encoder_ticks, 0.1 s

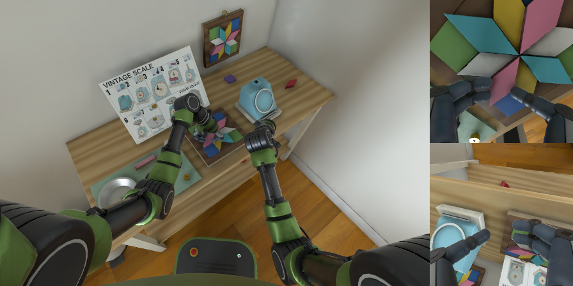R joints -17 1 108 -39 -63 -115, 592 -140 891, 42 7 -90, -73 62 -29, 33, tips 0 -26 130, 12 25 131, -12 25 131. L joints -9 21 80 41 -97 99, 579 69 840, 0 -2 -100, -12 -99 2, 27, tips 0 22 128, 12 -22 131, -12 -22 131. Torso joints 631. Base. Camera 101 5 1621, 51 4 -86, 7 -100 0
1857,2061,3274,1601,1332,741,33,0,-26,130,12,25,131,-12,25,131,1949,2286,2958,2518,945,3171,27,0,22,128,12,-22,131,-12,-22,131,631,0,0,2048

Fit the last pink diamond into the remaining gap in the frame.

1857,2061,3274,1602,1332,740,33,0,-26,130,12,24,131,-12,24,131,1949,2285,2962,2517,941,3173,26,0,23,128,12,-23,131,-12,-23,131,630,0,0,2048
